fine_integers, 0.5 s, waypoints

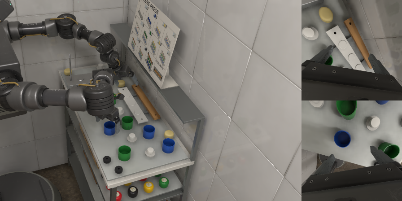R 464 -301 99, 11 5 -99, 43 -90 0, 110. L 675 -62 131, 49 -1 -87, 59 -73 35, 110. Base. Camera -50 -1458 1219, 43 67 -60, 88 -47 9
46403,-30104,9896,-30291,-6895,-1822,11000,67493,-6160,13070,26597,10509,6914,11000,0,0,0

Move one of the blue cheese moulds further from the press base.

49412,-25853,8364,-30637,-6968,-71,6717,67512,-6224,13137,26595,10502,6914,11000,-6,0,0
